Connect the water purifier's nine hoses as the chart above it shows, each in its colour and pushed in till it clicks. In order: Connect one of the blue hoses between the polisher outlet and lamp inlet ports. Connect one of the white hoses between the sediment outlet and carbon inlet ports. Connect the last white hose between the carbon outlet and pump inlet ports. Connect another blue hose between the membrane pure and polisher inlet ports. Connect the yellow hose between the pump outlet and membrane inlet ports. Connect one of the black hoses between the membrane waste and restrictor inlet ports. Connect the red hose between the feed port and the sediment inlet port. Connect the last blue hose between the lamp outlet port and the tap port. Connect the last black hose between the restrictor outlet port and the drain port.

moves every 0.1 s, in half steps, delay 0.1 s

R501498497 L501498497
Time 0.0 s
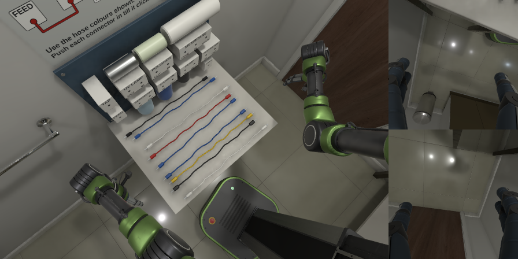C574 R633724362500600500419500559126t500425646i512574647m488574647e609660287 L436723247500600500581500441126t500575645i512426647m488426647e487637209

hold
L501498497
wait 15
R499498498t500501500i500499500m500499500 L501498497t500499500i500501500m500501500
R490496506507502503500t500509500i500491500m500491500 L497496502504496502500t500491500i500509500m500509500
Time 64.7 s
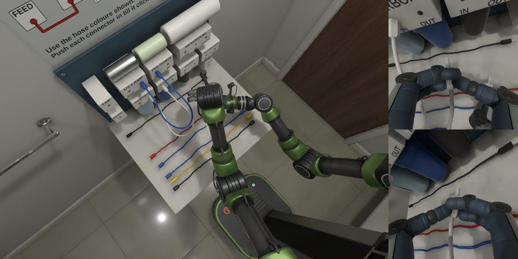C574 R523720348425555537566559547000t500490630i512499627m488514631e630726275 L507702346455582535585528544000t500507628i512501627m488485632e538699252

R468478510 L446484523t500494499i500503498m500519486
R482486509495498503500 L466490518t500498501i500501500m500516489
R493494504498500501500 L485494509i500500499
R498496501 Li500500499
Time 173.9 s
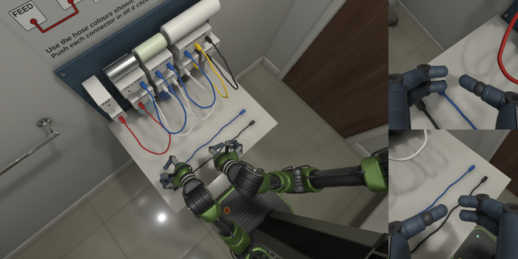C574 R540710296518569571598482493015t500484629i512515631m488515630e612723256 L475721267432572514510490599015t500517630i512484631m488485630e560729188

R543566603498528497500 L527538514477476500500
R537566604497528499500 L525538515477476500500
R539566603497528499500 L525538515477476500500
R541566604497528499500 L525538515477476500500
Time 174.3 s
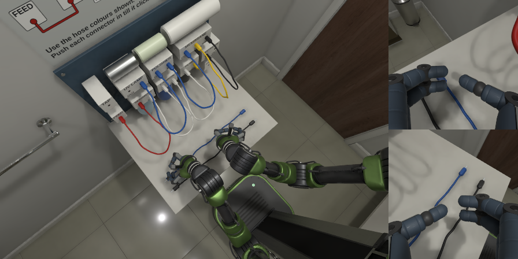C574 R548722314531569565595480476015t500484629i512515631m488515630e619725261 L480729270432573493495505600015t500517630i512484631m488485630e559729191

R542562596499526498500 L523534514478478499500
R541554583499524498500 L522530513481480500500
R536544567499518498500 L518524510486484499500
R532532549500514500500 L514518508488486500500
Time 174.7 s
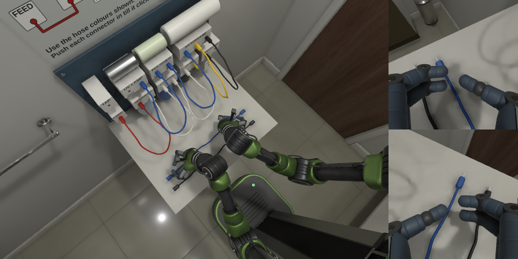C574 R555734331543570557589478461015t500484629i512515631m488515630e621726266 L484735272434571474482518597015t500517630i512484631m488485630e556729197

R523520531500510500500 L509512504493490500500
L505506501
R505502504
hold
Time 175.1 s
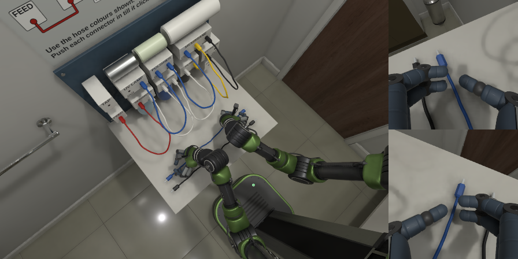C574 R559737337546570555587478456015t500484629i512515631m488515630e622726267 L485737273436570468476522595015t500517630i512484631m488485630e556728200

hold
hold
hold
R499498498
L501500497
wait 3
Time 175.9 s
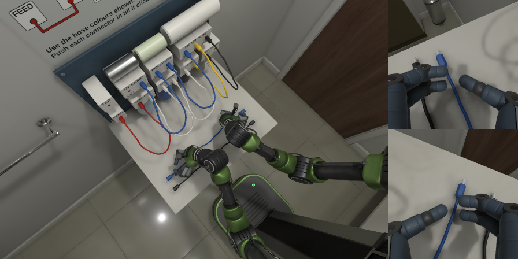C574 R558737337546570555587478456015t500484629i512515631m488515630e622726267 L485737273436570468476522595015t500517630i512484631m488485630e556728200

R509502504500498500500 L495502491
R519506512 L487504482497498499500
R530512519502494499500 L475510471497496499500
R536520525502492499500 L469516465498494501500
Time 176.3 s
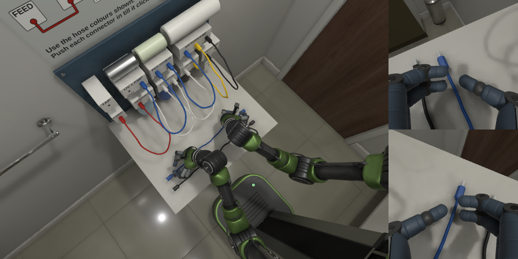C574 R560738338545570555587478456015t500484629i512515631m488515630e623726267 L483738271436570467476523594015t500517630i512484631m488485630e556728200

R536528525500492500500 L471526464
R531530521 L476530468500496500500
R522526513 L485526479
R511518507 L491518489
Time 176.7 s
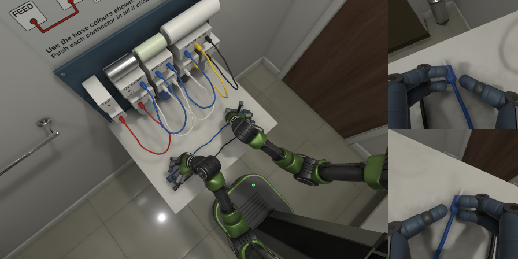C574 R566743342543570557589478460015t500484629i512515631m488515630e629727266 L478743265437569465473523593015t500517630i512484631m488485630e556729196

R505514501 L497514495
R503510501 L498512497
R502506499
R502502499 L502502499
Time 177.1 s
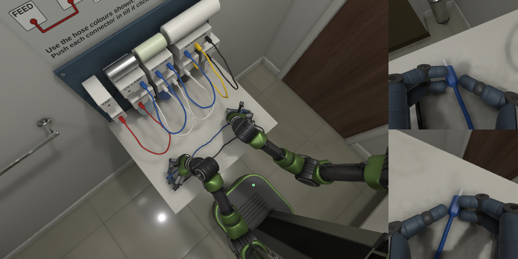C574 R567746343543570557589478460015t500484629i512515631m488515630e631728265 L477745264437569465473523593015t500516630i512484631m488485630e557729195

Lm500500501
Rt500504500i500496500m500497501 Lt500496500i500505500m500503501
Rt500505500i500495500m500496501 Lt500495500m500504501
Rt500505500i500495500 Lt500495500i500506500
Rt500499500i500495500m500501500 Lt500501500i500506500m500500501
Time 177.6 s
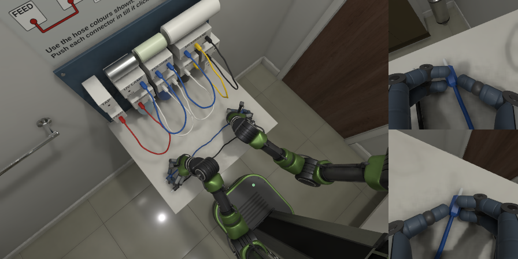C574 R567745343543570557589478460010t500486630i512512631m488514631e631728265 L477745264437569465473523593010t500514630i512488631m488485631e557729195

Ri500495500m500501500 Li500506500m500500499
Ri500495500 Lt500501499i500506499
Ri500495500 Lt500495497i500502498m500504498
Rt500505498i500499499m500497499 Lt500487493i500506496m500509496
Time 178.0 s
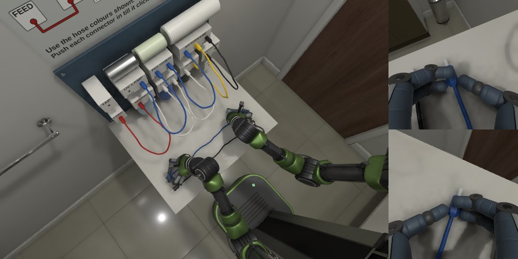C574 R567745343543570557589478460009t500485630i512507630m488515631e631728265 L477745264437569465473523593008t500515630i512494630m488486630e557729195

Rt500512493i500495496m500491496 Lt500482487i500509493m500514493
Rt500518487i500490493m500486492 Lt500483488i500510493m500515492
Rt500516488i500490493m500485492 Lt500486490i500507496m500517490
Rt500513491i500493496m500483491 Lt500489494m500518490
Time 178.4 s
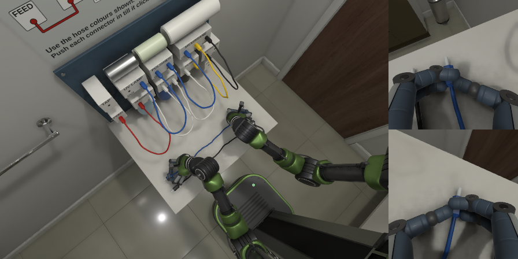C574 R567746343543570557589478460000t500492625i512501626m488515630e631728265 L477745264437569465473523593000t500507625i512500625m488485631e556729195

Rt500510495i500495498m500482491
Rm500482490
Ri500495498 Lm500519489
Rt500511494m500481489
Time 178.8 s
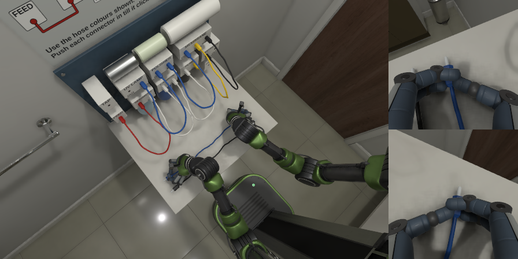C574 R567745343543570557589478460000t500493625i512499626m488515631e631728265 L477745264437570465473523593000t500507625i512501625m488485631e556729195

L502498499
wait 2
Lt500489495i500505498m500520488
Lt500491496i500504498m500517490
Rt500511495i500494497m500480488 Lt500496498i500502499m500508496
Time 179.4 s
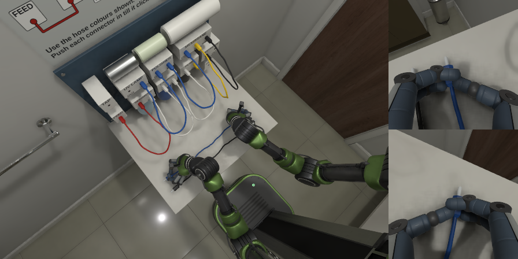C574 R567745343543570557589478460000t500493625i512499626m488515631e631728265 L477745264437570465473523593000t500507625i512501625m488485631e556729195

Lt500500499i500499499m500500499
Lt500502499i500498499m500498500
Lt500503499i500497499m500497499
Ri500494496m500479487 Lt500503500i500496500m500497500
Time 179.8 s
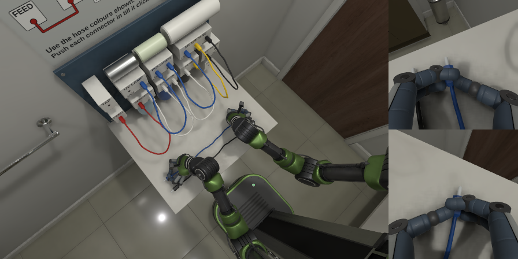C574 R567745343543570557589478460000t500493626i512498626m488515631e631728265 L477745264437569465473523593001t500509626i512500626m488483631e557729195

Lt500502500
Lt500503502i500490503m500501500
Lt500504503i500490504m500503500
Rm500478486 L499500498i500491504
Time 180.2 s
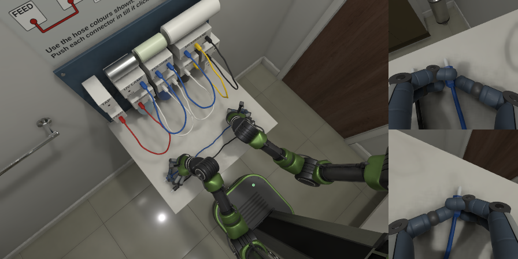C574 R567745343543570557589478460000t500493626i512498626m488515631e631728265 L477745264437569465473523593006t500512626i512496626m488481631e557729195

L500498496t500503502i500494503
L499498494
L497500495m500501500
L498502497
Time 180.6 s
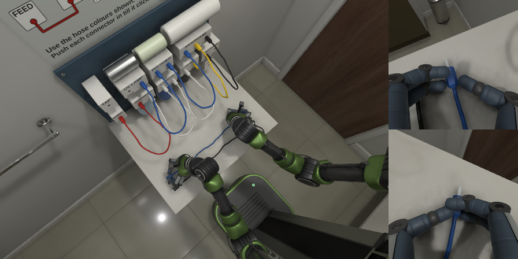C574 R567745343543570557589478460000t500493626i512498626m488515631e631728265 L477745264437569465473523593014t500516629i512486630m488484631e557729195

Rt500511495m500478485 Li500499500
L502504499t500498500i500502500m500503500
Lt500495500i500505500m500505500
hold
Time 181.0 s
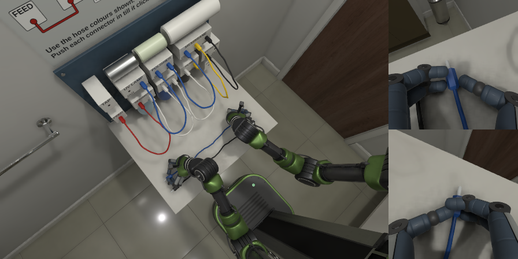C574 R567745343543570557589478460000t500493627i512498627m488515631e631728265 L476745263437569465473523593014t500516629i512485631m488484631e557729195

Lt500495500i500505500m500505500
Lt500501500i500505500m500501500
Rt500511495m500478484 Li500505500
L500504500i500505500m500500499
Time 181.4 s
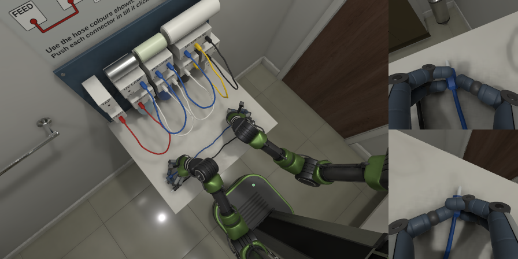C574 R567745343543570557589478460000t500493627i512498627m488515631e631728265 L477745263437569465473523593007t500512630i512491631m488485631e557729195

Lt500493496i500503498m500505497
Lt500485491i500506496m500510495
Lt500480486i500511492m500515492
Lt500484489m500516492
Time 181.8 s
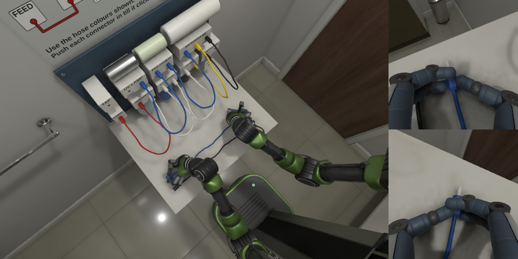C574 R567745343543570557589478460000t500493627i512498627m488515631e631728265 L476745263437569465473523593005t500512629i512495629m488485630e557729195

Lt500487491i500507496m500518491
Rt500510495m500477482 Lt500488493m500519490
hold
hold
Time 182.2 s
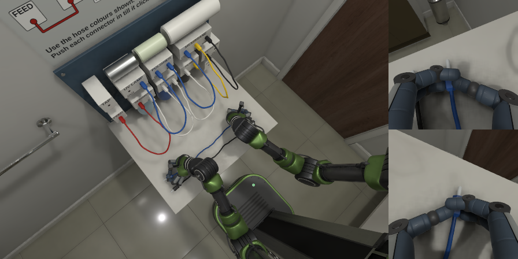C574 R567745343543570557589478460000t500493627i512498627m488515631e631728265 L476745264437569465473523593000t500507626i512500626m488484631e556729195

R502496499500498500500 L503496498
R501486497 L503486501
R498472497501496502500 L501472502503504501500t500488493m500520488
R495456496501496502500t500507499i500496497m500479484 L499460503507506500500t500491496i500503499m500518490
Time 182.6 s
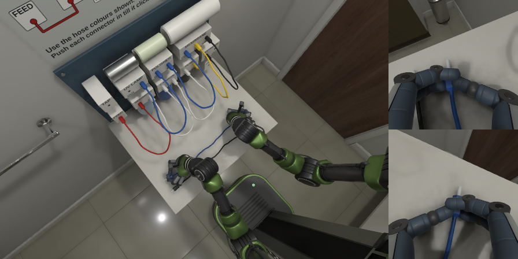C574 R567745343543570557589477461000t500492627i512498627m488515631e631728265 L477745264438570465473523593000t500506626i512500626m488484631e556729195

R491444496502492503500t500503501i500499499m500482487 L497448502511510498500t500495499i500501500m500515492
R488434496502486503500t500502501i500501500m500485490 L492442502515514498500t500498500i500499501m500513493
R485428495502482503500 L483438503519520496500
R482424490502478503500t500504498 L479438501523524496500
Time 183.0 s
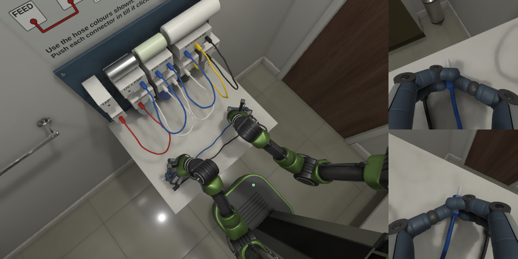C574 R565736343539570560591479465000t500490630i512499628m488515631e629727266 L476736265436572473478518596000t500508628i512499627m488484632e556729195

R474420480502474503500 L475436497526528496500
R467418468502472503500 L473436490527530495500
R459416455502472503500 L473436486528532497500
R454418446502472503500 L473438482528532497500
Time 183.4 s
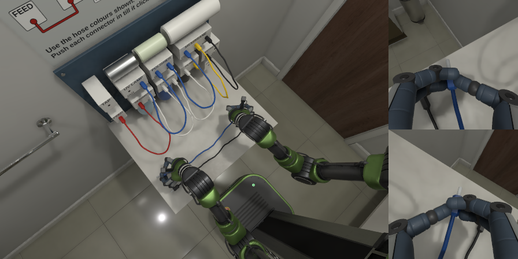C574 R560722340527570566596482479000t500490630i512500628m488514631e626727267 L471725265436576494495503600000t500509628i512499628m488485631e555729194

R450418437501472502500 L472440477528532497500
R448420433503472501500 L472442477530532496500
R444418431503472501500 L470442478530534496500
R441416433503472501500t500507496i500499499 L470440481529534494500
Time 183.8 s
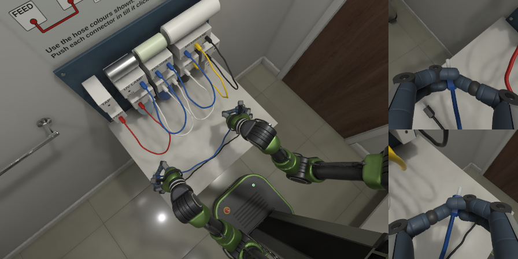C574 R552709331516570570598483495000t500490630i512500628m488514631e619725268 L467716262438577518513487598000t500509628i512499628m488485631e552729193

R439414437503472501500t500506497 L468438486529534494500t500495499m500513492
R435410443503472501500 L467438492528532492500
R434408449503474501500t500505498m500486491 L467438496528532492500
R433406454504474502500 L466438502528532492500
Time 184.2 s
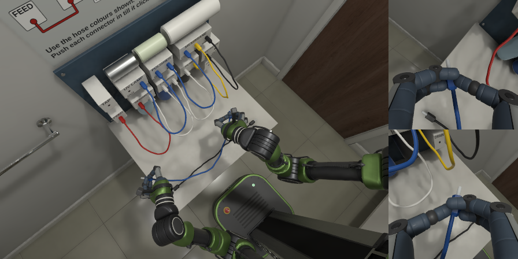C574 R539691318501568574598483514000t500490630i512500627m488514631e606720267 L460704260449572547534467588000t500509629i512499628m488485631e542727194

R433404459504476502500 L465438507528530492500
R432404464505476504500 L465438512527530491500
R427406472504476502500 L465438519527530491500
R420412476504474502500 L464438526528530488500
